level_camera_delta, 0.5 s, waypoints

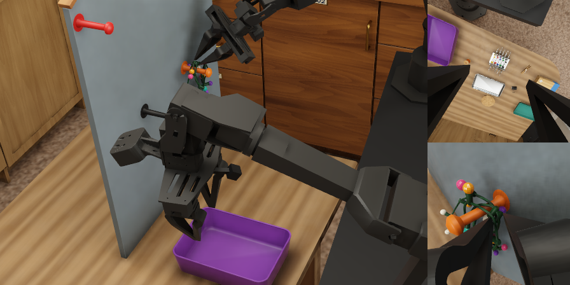R -99 863 1404, -77 63 -7, -51 -55 67, 13. L -76 723 742, 2 100 2, -31 3 -95, 66. Camera 1177, -5 62 78, 100 8 0

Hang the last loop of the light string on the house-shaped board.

R521504509501500498500 L500500500
